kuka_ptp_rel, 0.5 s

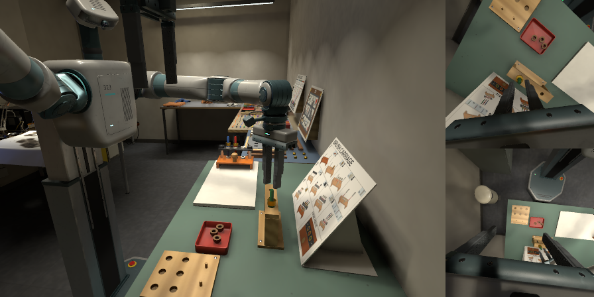R joints 135 58 -100 110 -58 108 -125, 463 -348 512, 0 0 -100, 0 100 0, 128. L joints 87 -11 -85 47 84 -92 105, 697 -141 205, 0 0 -100, -74 68 0, 29. Torso joints 760. Base. Camera 698 -831 528, -20 93 -30, 98 20 -3

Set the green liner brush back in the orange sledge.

L: PTP_REL {A1 -2.01, A2 -0.38, A3 -0.65, A4 -1.08, A5 -1.28, A6 1.66, A7 -0.67}
